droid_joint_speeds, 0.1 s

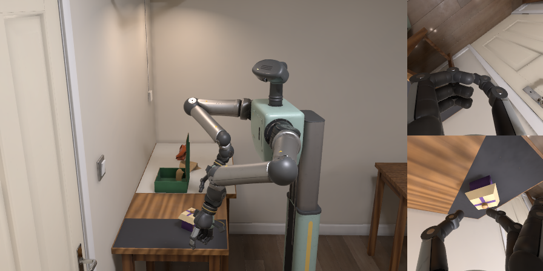R joints 95 18 -121 142 -73 -53 97, 379 -64 160, 50 21 -84, -42 91 -2, 41, tips 0 -30 145, 23 102 129, 0 29 147, -23 102 129. L joints 102 77 -121 126 -61 -32 -1, 467 400 156, 40 14 -91, 61 69 38, 0, tips 0 0 145, 23 -11 108, 0 -11 108, -23 -11 108. Torso joints 833. Base. Camera 569 1810 1073, -9 -95 -31, -99 10 0

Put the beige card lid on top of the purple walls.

done
